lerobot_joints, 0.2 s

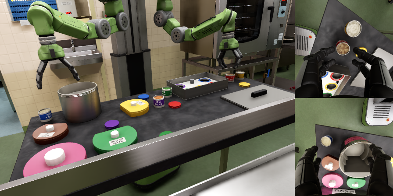R joints 60 -16 86 40 124 143 -26, 293 -564 157, 0 0 -100, 0 100 0, 126, tips 18 -74 147, 18 74 147, -18 74 147, -18 -74 147. L joints 12 -14 55 72 48 -131 -129, 501 287 90, 15 4 -99, 95 27 15, 45, tips 18 30 147, 18 -31 147, -18 -31 147, -18 31 146. Torso joints 785. Base. Camera 1144 -657 376, -79 48 -39, 54 84 -7
{"right_j1.pos": 60.2, "right_j2.pos": -15.9, "right_j3.pos": 86.1, "right_j4.pos": 40.3, "right_j5.pos": 124.0, "right_j6.pos": 143.1, "right_j7.pos": -26.4, "right_grip.pos": 100, "right_thumb_x.pos": 18.4, "right_thumb_y.pos": -73.8, "right_thumb_z.pos": 146.7, "right_index_x.pos": 18.4, "right_index_y.pos": 73.7, "right_index_z.pos": 146.7, "right_middle_x.pos": -18.4, "right_middle_y.pos": 73.7, "right_middle_z.pos": 146.7, "right_ring_x.pos": -18.4, "right_ring_y.pos": -73.7, "right_ring_z.pos": 146.7, "left_j1.pos": 12.0, "left_j2.pos": -14.2, "left_j3.pos": 54.9, "left_j4.pos": 72.2, "left_j5.pos": 47.7, "left_j6.pos": -131.3, "left_j7.pos": -128.6, "left_grip.pos": 36, "left_thumb_x.pos": 18.5, "left_thumb_y.pos": 30.4, "left_thumb_z.pos": 147.1, "left_index_x.pos": 18.4, "left_index_y.pos": -30.6, "left_index_z.pos": 146.9, "left_middle_x.pos": -18.4, "left_middle_y.pos": -30.8, "left_middle_z.pos": 146.7, "left_ring_x.pos": -18.4, "left_ring_y.pos": 30.8, "left_ring_z.pos": 146.5, "t1.pos": 785.0, "forward.pos": 0.0, "left.pos": 0.0, "turn_left.pos": 0.0}

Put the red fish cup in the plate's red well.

{"right_j1.pos": 60.3, "right_j2.pos": -15.9, "right_j3.pos": 86.1, "right_j4.pos": 40.3, "right_j5.pos": 124.0, "right_j6.pos": 143.1, "right_j7.pos": -26.5, "right_grip.pos": 100, "right_thumb_x.pos": 18.4, "right_thumb_y.pos": -73.8, "right_thumb_z.pos": 146.7, "right_index_x.pos": 18.4, "right_index_y.pos": 73.6, "right_index_z.pos": 146.7, "right_middle_x.pos": -18.4, "right_middle_y.pos": 73.6, "right_middle_z.pos": 146.7, "right_ring_x.pos": -18.4, "right_ring_y.pos": -73.6, "right_ring_z.pos": 146.7, "left_j1.pos": 12.5, "left_j2.pos": -13.6, "left_j3.pos": 53.5, "left_j4.pos": 72.3, "left_j5.pos": 46.3, "left_j6.pos": -129.5, "left_j7.pos": -130.0, "left_grip.pos": 36, "left_thumb_x.pos": 18.4, "left_thumb_y.pos": 30.3, "left_thumb_z.pos": 147.0, "left_index_x.pos": 18.4, "left_index_y.pos": -30.2, "left_index_z.pos": 146.8, "left_middle_x.pos": -18.4, "left_middle_y.pos": -30.7, "left_middle_z.pos": 146.7, "left_ring_x.pos": -18.4, "left_ring_y.pos": 30.4, "left_ring_z.pos": 146.8, "t1.pos": 785.0, "forward.pos": 0.0, "left.pos": 0.1, "turn_left.pos": 0.0}
